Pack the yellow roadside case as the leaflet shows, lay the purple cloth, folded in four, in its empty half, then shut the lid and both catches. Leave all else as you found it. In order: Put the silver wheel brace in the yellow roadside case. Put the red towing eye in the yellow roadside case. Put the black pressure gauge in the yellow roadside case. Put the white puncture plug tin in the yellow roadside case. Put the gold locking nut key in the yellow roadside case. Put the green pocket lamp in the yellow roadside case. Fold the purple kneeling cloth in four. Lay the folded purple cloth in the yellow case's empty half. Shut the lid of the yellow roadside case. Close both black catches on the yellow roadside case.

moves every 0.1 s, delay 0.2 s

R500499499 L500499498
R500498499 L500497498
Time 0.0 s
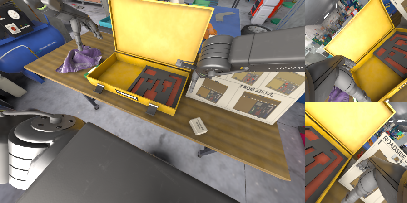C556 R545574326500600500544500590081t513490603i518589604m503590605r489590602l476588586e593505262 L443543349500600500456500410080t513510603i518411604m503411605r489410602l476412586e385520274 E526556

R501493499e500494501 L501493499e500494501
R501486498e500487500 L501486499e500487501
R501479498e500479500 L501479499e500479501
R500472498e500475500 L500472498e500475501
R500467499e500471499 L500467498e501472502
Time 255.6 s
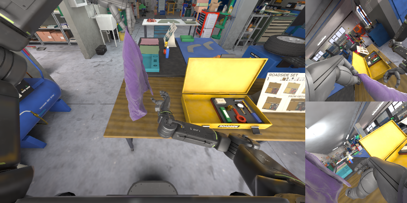C548 R507594348441520578578490562050t513508604i518571605m503570605r489571602l477573592e585600279 L481521355526597504405526485000t509467606i515458605m502460606r490462602l477460592e415520296 E500548

hold
R496501504e493505499
R491502511e485511497
R485504519e475516496
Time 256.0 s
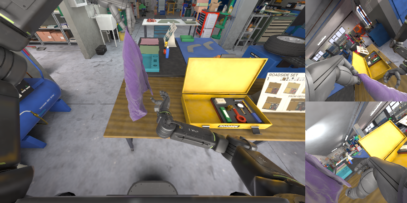C548 R507594348442519579579490561050t513508604i518571605m503570605r489571602l477573592e584601279 L481521355526597504405526485000t509467606i515458605m502460606r490462602l477460592e415520296 E500548

R481506524e468518495
R481507524e467517495
R484506520e470514495
R490503512e480510496
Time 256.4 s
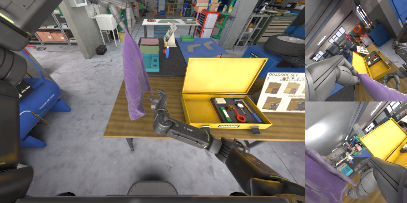C548 R503595353442519579579490561050t513508604i518571605m503570605r489571602l477573592e577605278 L481521355526597504405526485000t509467606i515458605m502460606r490462602l477460592e415520296 E500548

hold
R499500501
Rt500504500i500497500m500497500r500497500l500498500
Rt500506500i500495500m500495500r500495500l500496500
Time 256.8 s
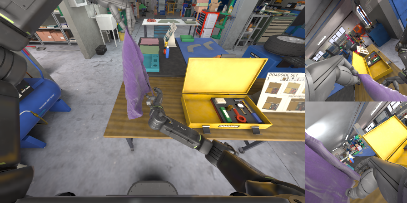C548 R499597359442519579579490561050t513508604i518571605m503570605r489571602l477573592e570609276 L481521355526597504405526485000t509467606i515458605m502460606r490462602l477460592e415520296 E500548

Ri500495500m500495500r500495500l500496500
Rt500505500i500495500m500495500r500495500l500496500
Rt500504500i500495500m500495500r500495500l500496500
Rt500504500i500495500m500495500r500495500l500496500
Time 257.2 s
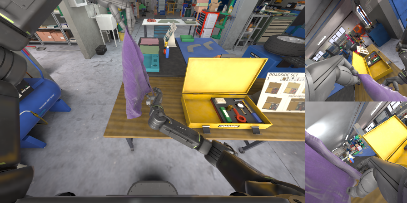C548 R499597359442519579579490561041t513513604i518567605m503566605r489567602l477569592e570609276 L481520355526597504405526485000t509467606i515458605m502460606r490462602l477460592e415520296 E500548

Rt500503500i500495500m500495500r500495500l500496500
Rt500504500i500495500m500495500r500495500l500496500
Ri500495500m500495500r500495500l500496500
Rt500504500i500495500m500495500r500495500l500496500
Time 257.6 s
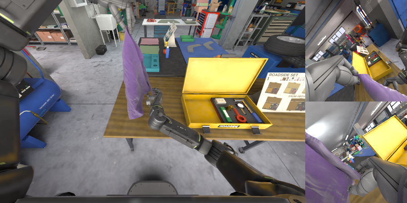C548 R499597359442519579579490561030t513517604i518561605m503560605r489561602l477564592e570609276 L481520355526597504405526485000t509467606i515458605m502460606r490462602l477460592e415520296 E500548

Rt500504500i500495500m500495500r500495500l500495500
Rt500504500i500495500m500495500r500495500l500495500
Rt499504500i500495500m500495500r500495500l500495500
Rt499504500i500495500m500495500r500495500l500494500
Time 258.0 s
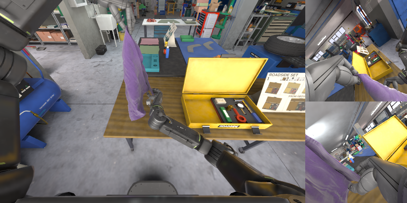C548 R499597359442519579579490561020t513522604i518554605m503554605r489554602l477559592e570609276 L481520355526597504405526485000t509467606i515458605m502460606r490462602l477460592e415520296 E500548

Rt500504500i500495500m500495500r500495500l500494500
Rt500505500i500495500m500495500r500495500l500494500
Rt500505500i500495500m500494500r500495500l501494500
Rt500505500i500494500m500494500r500495500l501494500
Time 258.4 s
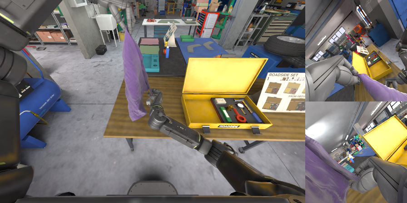C548 R499597359442519579579490561009t512526604i518548605m503547605r489548602l476551592e570609276 L481520355526597504405526485000t509467606i515458605m502460606r490462602l477460592e415520296 E500548

Rt500505500i500494499m500494500r500495500l500494500
Rt500505500i500495499r500495500l500494499
Rt500507499i500495498m500497499
Rt500508499
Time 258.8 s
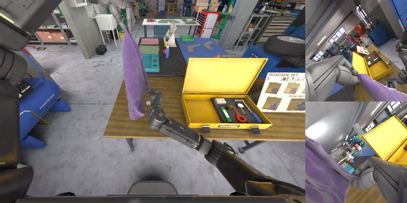C548 R499597359442519579579490561000t513531605i518543606m503541606r489542602l477544592e570609276 L481520355526597504405526485000t509467606i515458605m502460606r490462602l477460592e415520296 E500548

Rt501510497i499495498m501496498
Rt502516494i498492497m501494497
Rt502522491i498488495m501492496
hold
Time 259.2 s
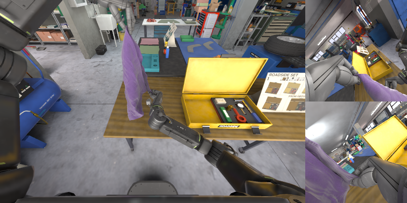C548 R499597359442519579579490561000t512532606i519542605m503541607r489539602l477540591e570609276 L481520355526597504405526485000t509467606i515458605m502460606r490462602l477460592e415520296 E500548

hold
hold
Rt502521491
hold
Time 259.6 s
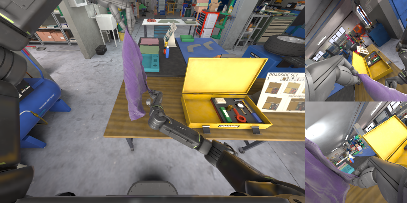C548 R499597359442519579579490561000t513533605i519541605m502540606r489539602l477540591e570609276 L481520355526597504405526485000t509467606i515458605m502460606r490462602l477460592e415520296 E500548

hold
hold
hold
hold
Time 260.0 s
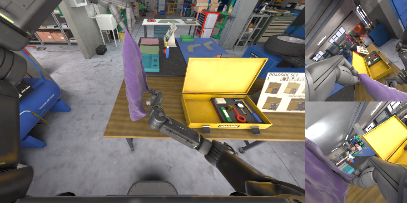C548 R499597359442519579579490561000t513533605i519541605m502540606r489539602l477540591e570609276 L481520355526597504405526485000t509467606i515458605m502460606r490462602l477460592e415520296 E500548

hold
hold
hold
hold
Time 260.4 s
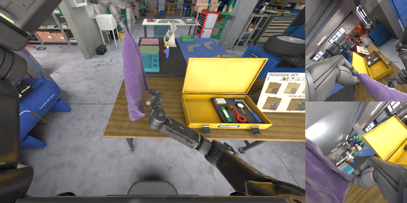C548 R499597359442519579579490561000t513533605i519541605m502540606r489539602l477540591e570609276 L481520355526597504405526485000t509467606i515458605m502460606r490462602l477460592e415520296 E500548

hold
hold
R501499499
hold
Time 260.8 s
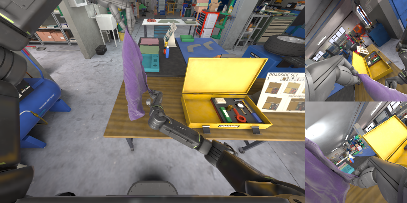C548 R499597359442519579579490561000t513533605i519541605m502540606r489539602l477540591e570609276 L481520355526597504405526485000t509467606i515458605m502460606r490462602l477460592e415520296 E500548

hold
R501499499
hold
hold
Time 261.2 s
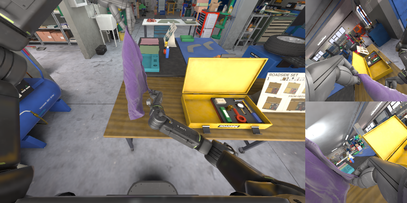C548 R499597359442519579579490561000t513533605i519541605m502540606r489539602l477540591e570609276 L481520355526597504405526485000t509467606i515458605m502460606r490462602l477460592e415520296 E500548

R504495496499498498500e503500498 L499501496501500499500
R507489493497496495500e507501495 L496504493502500498500
R512483490495494491500e514498497 L493506490504500496500
R514479487494493489500e519492502 L491508487505500495500
R516476486494492487500e525486507 L490510486505500495500
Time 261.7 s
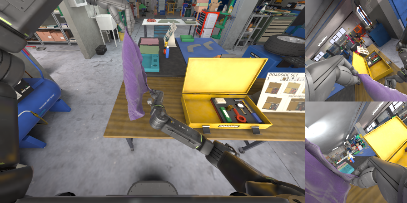C548 R500595358440523577577489563000t513534605i519541605m502540606r489539602l477540591e571609275 L480521354527596505405527486000t509467606i515458605m502460606r490462602l477460592e414521295 E500548

R517474485493491486500e528480511 L489511484506500494500
R518471483492490485500e530475513 L488513483506500494500
R519470482491489484500e530471515 L487513482506500493500
R517471483492489485500e530468516 L488512483506500494500
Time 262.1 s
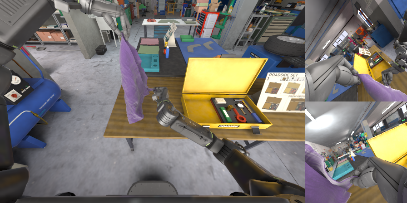C548 R505588354438537569569483570000t513534605i519541605m502540606r489539602l477540591e578606277 L477525351533594511407534487000t509467606i515458605m502460606r490462602l477460592e405525292 E500548

R511474484494489487500e539443526 L490510485505500494500
R511479486494491488500e546416531 L491509488504500495500
R515480488494493488500e545409526 L492509488504500495500
R521477487492493486500i497488495e539421513 L490511486505500495500
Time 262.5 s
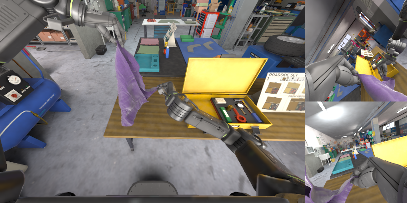C548 R509579348437552558557479580000t513534605i520541605m502540606r489539602l477540591e588595282 L473529346539590518410541490000t509467606i515459605m502460606r490462602l477460592e396531286 E500548

R523472484490491484500e531431503 L487513483507500494500
R523467481489488482500e527434496 L485514480508500493500
R522465479489487481500e525435491 L484515479508500492500
R521465479489487481500e522436487 L485516480507500492500e485514480
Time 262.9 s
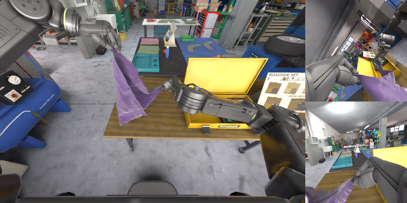C548 R515572343442566547546478586000t511535605i515542605m502539606r489539602l477540591e601568288 L469532342545586523412548492000t509467606i515459605m502460606r490462602l477460592e389536280 E500548

R521466479489487481500e518439484 L485516481507500492500e481518471
R520467480490488482500e514443482 L486516481507500492500
R520468481490488482500e511447480 L486515481507500493500
R518470481491489483500e507453481 L487514482507500493500
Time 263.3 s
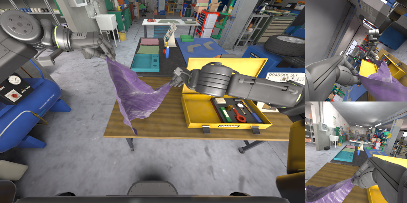C548 R523562337453582531528481594000t511535605i515542605m502539606r489539602l477540591e609548285 L465538336552580531417556496000t509467606i515459605m502460606r490462602l477460592e382542271 E500548

R517471482491489484500e504461483 L487513483507500494500
R516474484491490485500e503466484 L488513485506501494500
R515476485492491487500e501471486 L490512486505501494500
R513478487493492488500e500473487 L491510488504500495500
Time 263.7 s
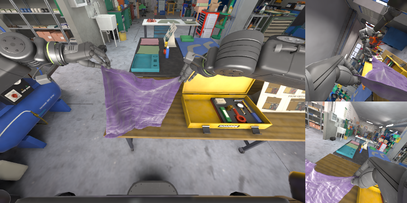C548 R529553331466593517513487598000t511535605i515542605m502539606r489539602l477540591e612532279 L460542331558572537422562501000t509467606i515459605m502460606r490462602l477460592e377547261 E500548

R511481488494493490500e499477489 L493508489504500496500
Re498485493 L495505492
R504493495
hold
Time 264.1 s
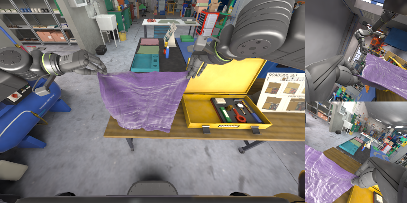C548 R533546327477597507503494600000t511535605i515542605m502539606r489539602l477540591e613523274 L457545328562567540426567504000t509467606i515459605m502460606r490462602l477460592e374549254 E500548

R502499499500500499500
hold
hold
hold
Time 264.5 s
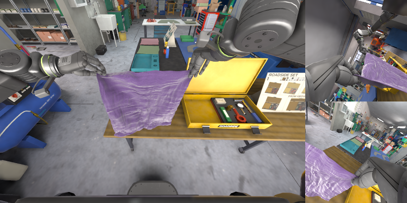C548 R534545326479598506502495600000t511535605i515542605m502539606r489539602l477540591e612521273 L457546327563566541426567505000t509467606i515459605m502460606r490462602l477460592e374549252 E500548

hold
L502499498
hold
hold
